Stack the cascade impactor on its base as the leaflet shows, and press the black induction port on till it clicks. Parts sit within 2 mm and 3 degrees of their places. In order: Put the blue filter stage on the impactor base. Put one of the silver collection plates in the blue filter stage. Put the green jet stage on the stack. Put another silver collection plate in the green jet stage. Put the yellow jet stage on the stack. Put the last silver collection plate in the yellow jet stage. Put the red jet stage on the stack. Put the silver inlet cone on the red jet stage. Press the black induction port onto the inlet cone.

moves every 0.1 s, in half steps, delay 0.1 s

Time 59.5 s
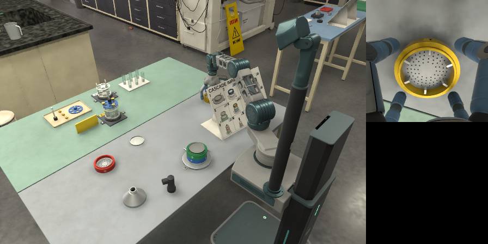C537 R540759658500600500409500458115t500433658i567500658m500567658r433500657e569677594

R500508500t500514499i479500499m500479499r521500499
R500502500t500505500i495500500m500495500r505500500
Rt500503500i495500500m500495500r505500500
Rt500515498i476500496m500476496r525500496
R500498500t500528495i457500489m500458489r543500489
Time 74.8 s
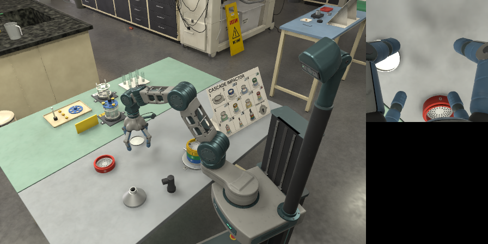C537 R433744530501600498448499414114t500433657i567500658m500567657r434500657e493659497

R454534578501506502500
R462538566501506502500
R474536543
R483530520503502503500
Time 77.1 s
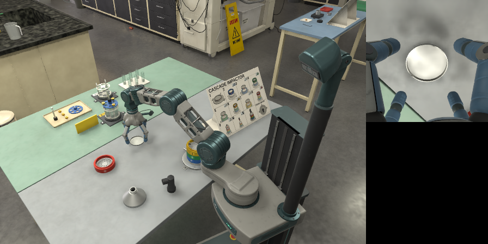C537 R428755553500600500443500418114t500433657i567500658m500567657r434500657e484673510

R501512502t500506500i495500499m500493500r506500500
R500524503t500512500i489500499m500487500r512500500
R498528501t500512500i489500500r512500500
R500524500t500512500i488500500m500488500r512500500
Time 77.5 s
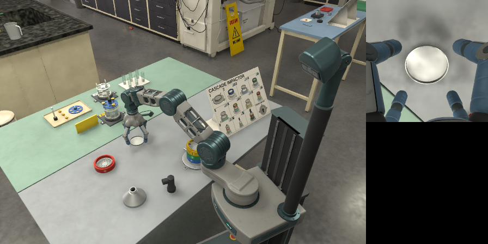C537 R428757553500600500443500418104t500438657i563500657m500562657r438500657e483674511

R502516499t500512500i488500500m500488500r512500500
R500508500t500512500i488500500m500488500r512500500
R500504500t500512500i488500500m500488500r512500500
Rt500512500i488500500m500488500r512500500
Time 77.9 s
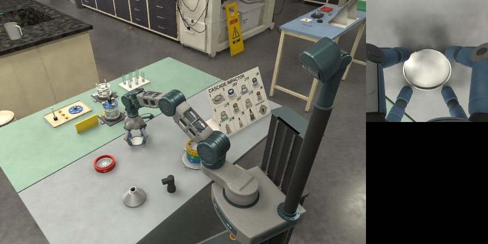C537 R428761553500600500443500418075t500454658i549500657m500548657r452500658e483676511

Rt500499500i488500500m500501500r511500500
Rt500505498i493500498m500493498r507500498
Rt500508498i490500497m500489497r510500497
Rt500511498i489500496m500486497r512500496
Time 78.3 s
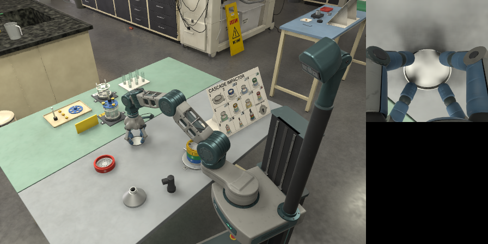C537 R428761553500600500443500418062t500460657i539500658m500541657r462500658e483675511

R500494500i488500496m500487497r513500496
R500484500t500510497i486500496m500485496r514500496
R503460497500502500500t500511496i485500495m500484495r515500495
R510442494500504500500t500512496i484500495m500483495r517500495e519476494
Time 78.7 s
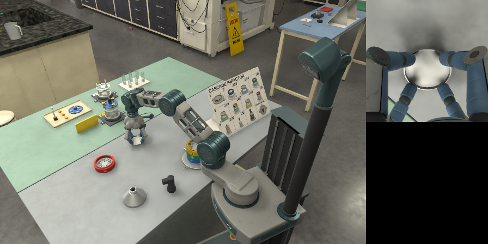C537 R428760553500600500443500418058t500462657i539500657m500539657r462500657e483675511

R518442490i482500494m500481494r518500494
R521454490500502500500t500513496i481500494m500480494r519500494
R512474492
hold
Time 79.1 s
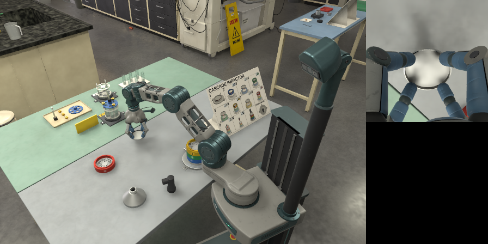C537 R431748551500600500441500419058t500462657i539500657m500539657r462500657e488669509

hold
hold
hold
hold
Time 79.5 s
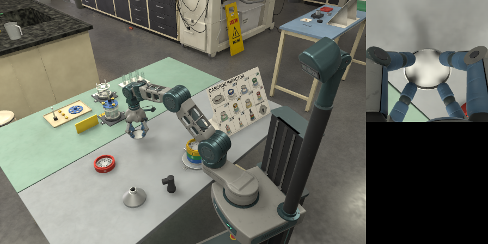C537 R431747551500600500441500419058t500462657i539500657m500539658r462500658e488668509

R516484491499502498500
R535466483499504498500
R558454472500506500500
R576452462500508500500
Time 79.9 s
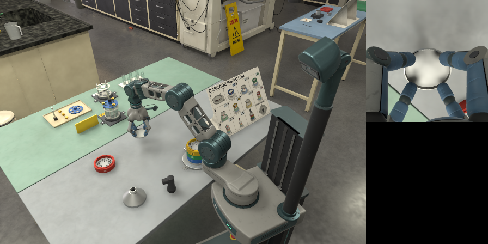C537 R436743548500600500440500420058t500462657i539500657m500539658r462500658e491665507

R586456456500508500500
R591462452499508498500
R593470452499510498500
R595474451499510498500
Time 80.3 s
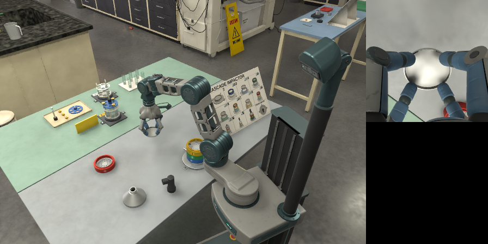C537 R455734539500600500435500424058t500462657i539500657m500539658r462500658e508652498

R596474453499510498500
R595474451499508498500e591484452
R595476451499508498500
R598478451499510498500
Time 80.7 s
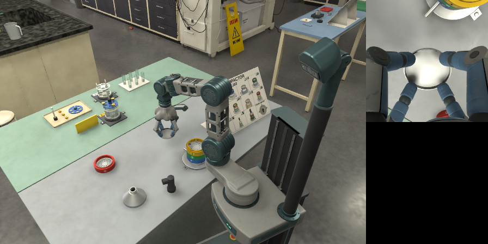C537 R475729529499600501430500429058t500462657i539500657m500539658r462500658e528646486

R596482450497510497500
R595486451497508497500
R586494456499506498500
R576502462499504498500
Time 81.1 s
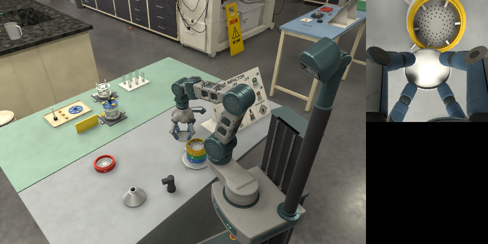C537 R496726518499600501425500434058t500462657i539500657m500539658r462500658e548648473

R552512475
R528520487497502497500
R509514495
R502504499
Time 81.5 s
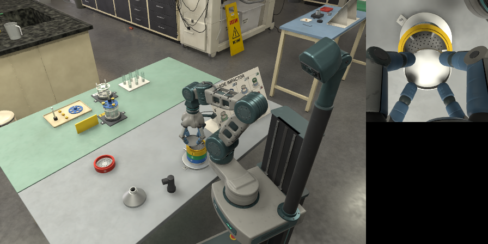C537 R506729514500600500424500435058t500462657i539500657m500539658r462500658e558652465

hold
hold
R518502503t500512496i483500494m500482494r517500494
R535506504t500510497i487500496m500485495r514500495
R529514504t500508498i489500497m500488497r511500497
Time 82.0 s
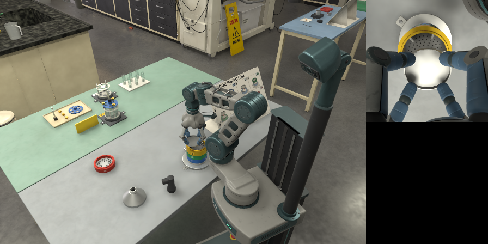C537 R507729514501600500424500435058t500462657i539500657m500539658r462500657e558652465

R510522502t500507498i491500497m500490497r509500497
R497522500t500506499i492500498m500491498r508500498
R499516498i493500498m500492498r507500498
R502510499t500505499i494500499m500493498
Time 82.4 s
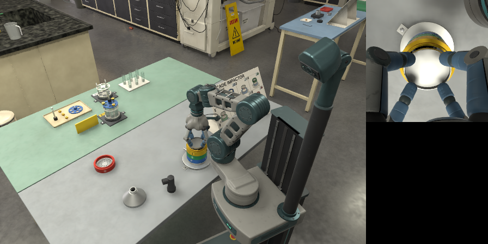C537 R510733514501600500424500435058t500462657i539500657m500539658r462500657e560653464

R500508500r506500498
Rt500504499i495500499
Rm500494499r505500499
hold
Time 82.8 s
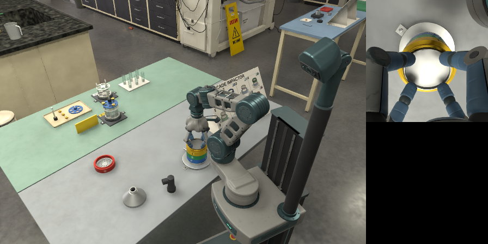C537 R511735514501600500424500435058t500462658i539500657m500539658r462500657e559652465

hold
R500498500t500500499i499500500m500498500r501500500
R500494500t500484502i515500502m500514502r485500502
R498484501t500466501i533500501m500533501r466500501
R494474500t500462500i538500500m500538500r461500500
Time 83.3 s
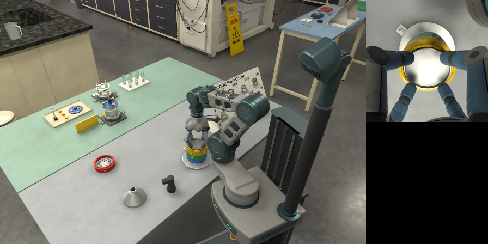C537 R510734514501600500424500435070t500455659i544500659m500544659r457500659e559653465

R472466498i528500498m500529498r471500498
R446466496t500488498
R420478495
R403492493
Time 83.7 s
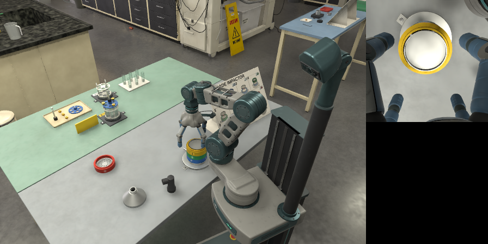C537 R502727514501600500424500436136t500422658i577500658m500577658r423500658e557652466

R394504493
R394512493
R394516493
R396518491
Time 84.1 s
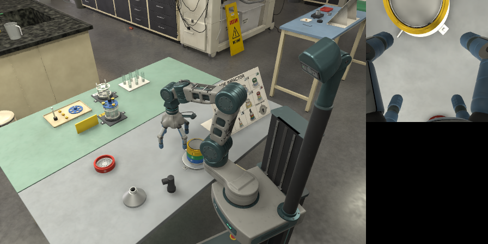C537 R480728512502600499424501436138t500422657i578500657m500578658r422500658e540647474

R397520493
R397520493
R397520493
R395520494
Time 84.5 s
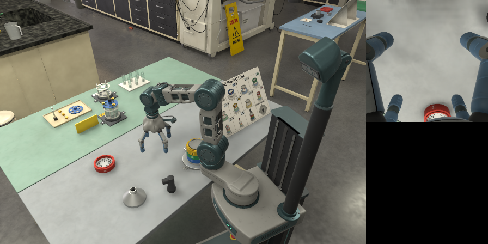C537 R458732510502600499424501435138t500422657i578500657m500578658r422500657e521646479

R395520494
R395520494
R397520493
R397520493
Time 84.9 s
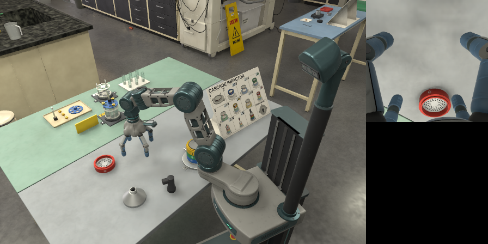C537 R435736509502600499424501435138t500422657i578500657m500578658r422500657e500650483

R397522493
R395524494
R397526496
R401530495
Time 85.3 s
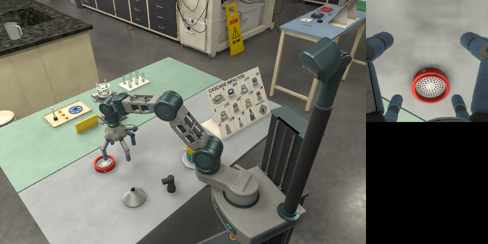C537 R413741507502600499424501435138t500422657i578500657m500578658r422500657e481661484

R411536494
R424538496
R450536500
R474530501
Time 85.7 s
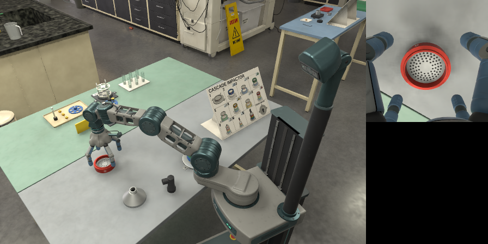C537 R395749505502600499424501435138t500422657i578500657m500578658r422500657e464679484

R491516502
hold
R498500501
hold
hold
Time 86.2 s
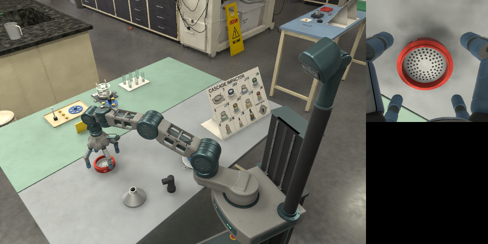C537 R393752506501600500424500435138t500422657i578500657m500578658r422500657e461684483

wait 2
R500522503t500512500i488500500m500489500r512500500
R497542505
R497542505t500512500i488500500m500489500r512500500
R497530503t500512500i488500500m500489500r512500500
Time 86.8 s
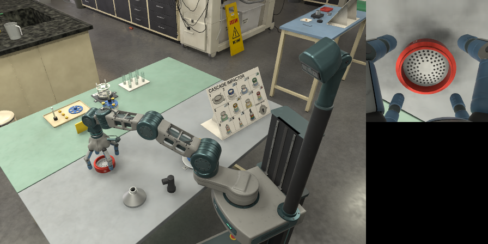C537 R393756506501600500424500435122t500430657i571500657m500572658r429500658e460686484

R500516500t500505500i495500500m500489500r510500500
R500508500t500505500i495500500m500496500r505500500
Rt500501500i495500500m500496500r504500500
Rt500507499i490500499m500491499r510500499
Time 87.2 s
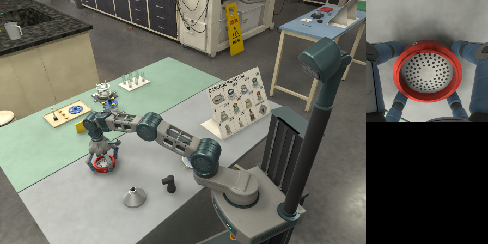C537 R392761507501600500424500435104t500439657i562500657m500562658r439500658e460687484

Rt500520497i470500495m500470495r530500495
R500498500t500532493i453500487m500453487r548500486
R500490500t500532493i451500486m500451486r549500485
R503480500t500527495i459500490m500459490r541500489
R513462500t500521497i466500493m500467493r534500493
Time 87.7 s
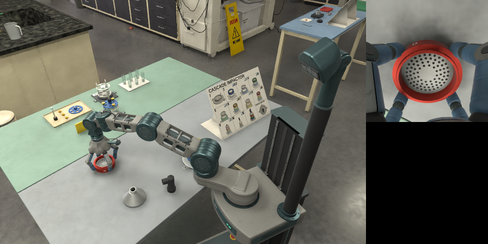C537 R392760507501600500424500435098t500442657i559500657m500559657r442500657e460687484

R524446501t500517498i472500495m500473495r528500495
R533448501t500515499i476500497m500477497r524500497
R537464503t500513499i478500497m500479497r522500497
R525482502500500500500i479500498m500480498r521500497
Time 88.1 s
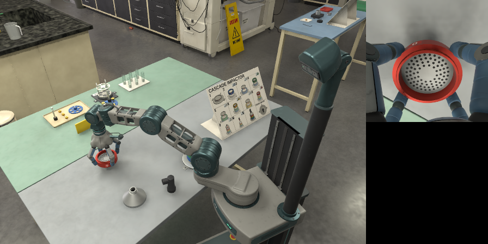C537 R398750507500600500424500435099t500441657i560500657m500560657r441500658e464678484

R508492501t500514499i478500497m500478497r523500497
Rt500515498i476500496m500476496r524500496
hold
R506496500t500516498i475500496m500475496r525500496
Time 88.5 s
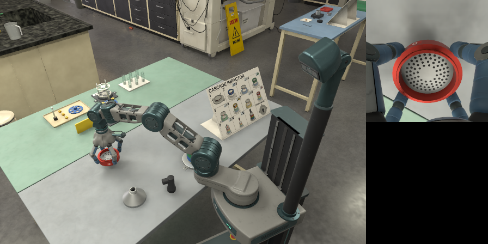C537 R399749507500600500424500435099t500441657i560500657m500560658r441500658e467674484

R523488502
R544478502e541458508
R569468504t500515499i476500497m500476497r524500496
R587466507
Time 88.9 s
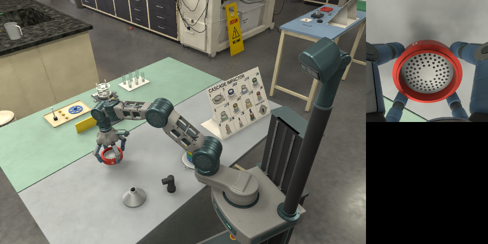C537 R406746507500600500424500435099t500441657i560500657m500560658r441500658e472669484

R595468506
R596470505
R597472507
R599474505t500516498i475501496m499475496r525501496
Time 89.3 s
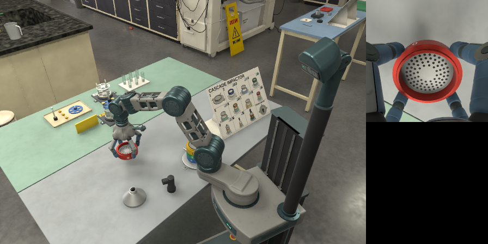C537 R426740509499600500424500435099t500441657i560500657m500560658r441500658e489656484

R599476505
R597476507
R596476505
R596476505
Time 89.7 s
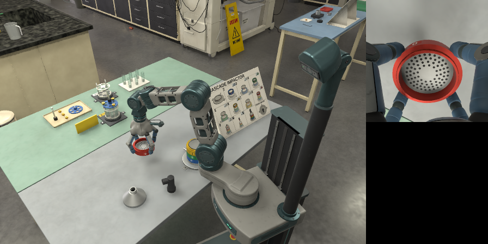C537 R447735510499600500424500436099t500441657i560500657m500560658r441500658e508648482

R597474507
R597474507
R597476507
R599476505t500515498i476501496m499476496r524501496
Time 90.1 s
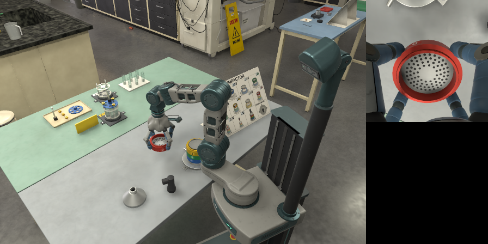C537 R468730512499600500424499435099t500441657i560500657m500560658r441500658e527646478

R597476507e583510477
R597478507e580514477
R599482505
R598484504
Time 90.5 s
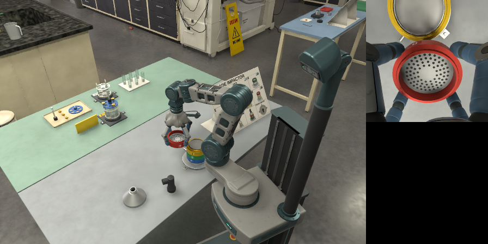C537 R489726513499600500424500435099t500441657i560500657m500560658r441500658e545648472

R592492506
R582502507i476501497m499477497r524501497
R556512505i476501497m499477497r524501497
R530518501i477501497m499477497r524501497
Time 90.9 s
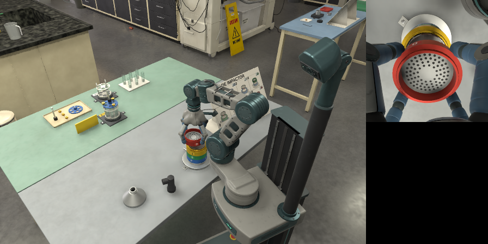C537 R508726514499600500424500435099t500441657i560500657m500560658r441500658e559652465

R511512501i476501497m499476497r524501496
hold
hold
hold
R499516498i476501497m499476497r524501496
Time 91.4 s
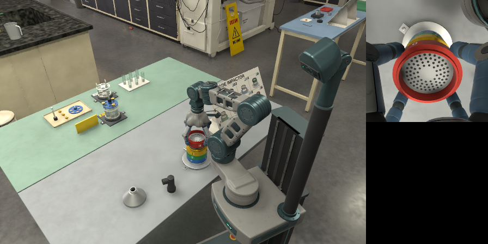C537 R511728515500600500424500435099t500441657i560500657m500560658r441500658e561653464

R499532498i476501497m499476497r524501496
R500530500i476501497m499476497r524501496
R500518500i476501497m499476497r524501496
R500510500i476501497m499476497r524501496
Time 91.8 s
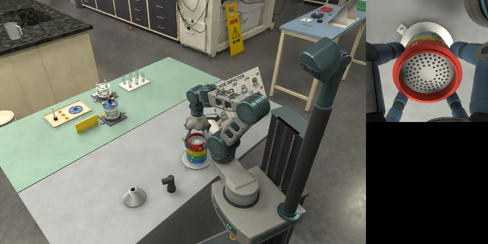C537 R510733514500600500424500435099t500441657i560500657m500560658r441500658e560653464

R500508500i476501497m499476497r524501496
R500504500i476501497m499476497r524501496
R500502500i476502497m499476497r524502496
Ri476502497m499476497r524502496
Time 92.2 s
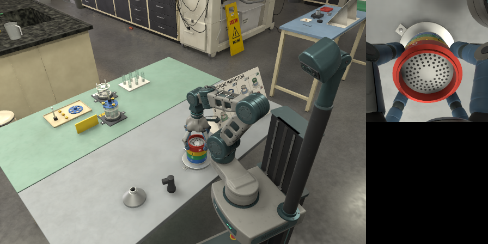C537 R510735514500600500424500435099t500441657i560500657m500560658r441500658e559652465

Ri476502497m499476497r524502496
Ri476502497m499476497r524502496
Ri476502497m499476497r524502496
R500502500t500511499i482501498m499482498r518501498
R500500500t500504500i494500500m500494500r506500500
R500496500t500499500i501500500m500501500r499500500
R500484500t500497500i503500500m500503500r497500500
R499470498t500495500i505500500m500505500r495500500
R494450492500504500500t500493500i507500500m500507500r493500500
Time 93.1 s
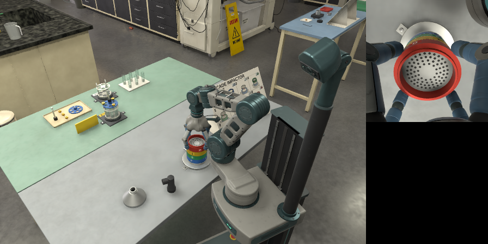C537 R510733514500600500424500435104t500439657i562500657m500562658r439500658e560653465

R483440486500508500500i505500500m500504500
R459448467500512500500t500497500i502500500r497500500
R436466446499518498500
R423484437499522498500
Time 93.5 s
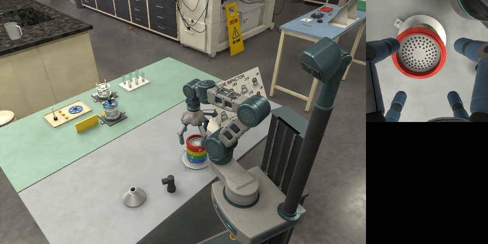C537 R504722509500600501419500441115t500433657i567500658m500567658r433500658e560654463

R422496435498526501500
R422502435498528501500
R422506435498528501500
R422510435500528500500
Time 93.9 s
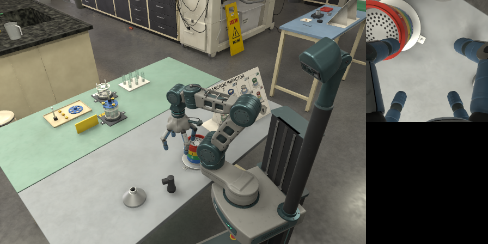C537 R487721495500600500409500458115t500433657i567500658m500567658r433500658e553653462

R423510437500530500500
R425510435498530501500
R422510435500530503500
R422512435500530503500
